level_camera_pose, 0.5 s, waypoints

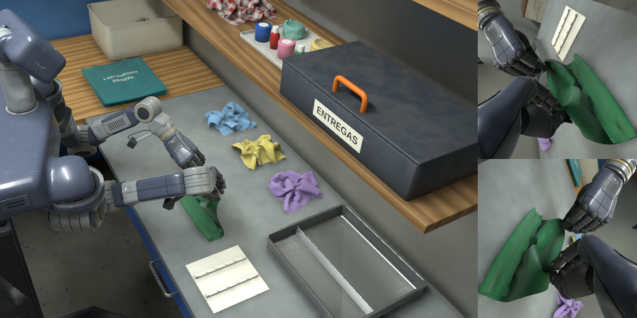R -34 1004 1101, 44 87 22, -39 -3 92, 0, tips 16 44 121, 25 51 126, 5 41 122, -13 47 122, -27 49 109. L -102 1011 1222, 44 87 22, -48 2 88, 0, tips 18 -47 121, 18 -59 126, 5 -49 124, -12 -49 122, -28 -51 110. Base. Camera 1126, 2 62 79, 100 -4 0
R492751525544587522461497592000t500500500i500500500m500500500r500500500l500500500 L474753556544587522452502588000t500500500i500500500m500500500r500500500l500500500 B500500500

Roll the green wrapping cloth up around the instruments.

R480756520552581526461496592000t503519490i494484492m500497498 L463758550552581526453502588000t501482491i502520492m500505497r500499500l500499500
